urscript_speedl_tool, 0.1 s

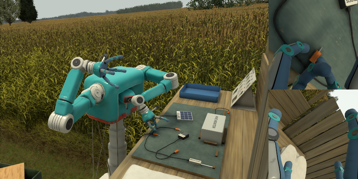R -75 286 1069, 94 7 -34, -32 -18 -93, 126, tips 0 -73 123, 72 0 123, 0 72 123, -72 0 123. L 133 724 1319, 53 83 -17, 79 -55 -27, 67, tips 0 98 106, 18 0 123, 0 17 79, -18 0 123. Base. Camera 783, 0 33 94, 100 0 0

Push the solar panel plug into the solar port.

speedl(in_tool([0.000, 0.000, 0.000, 0.00, 0.00, 0.00]), a=5) # right
rq_move(0) # right
set_thumb([0.000, 0.000, 0.000]) # right
set_index([0.000, 0.000, 0.000]) # right
set_middle([0.000, 0.000, 0.000]) # right
set_ring([0.000, 0.000, 0.000]) # right
speedl(in_tool([-0.001, -0.006, 0.015, 0.00, 0.00, 0.00]), a=5) # left
rq_move(118) # left
set_thumb([0.000, 0.000, 0.000]) # left
set_index([0.000, 0.000, 0.000]) # left
set_middle([0.000, 0.000, 0.000]) # left
set_ring([0.000, 0.000, 0.000]) # left
set_base([0.000, 0.000, 0.00])
